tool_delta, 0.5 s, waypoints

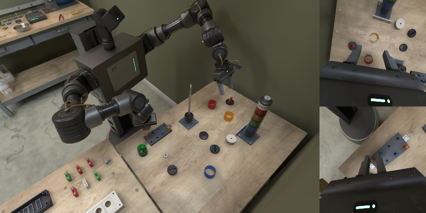R -132 774 575, -6 94 33, 99 1 15, 19. L 302 679 723, 25 92 -30, -77 0 -64, 62. Base. Camera 862, -6 73 68, 100 8 0

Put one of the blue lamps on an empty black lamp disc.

R477524518494498516500 L500500500 B500500500
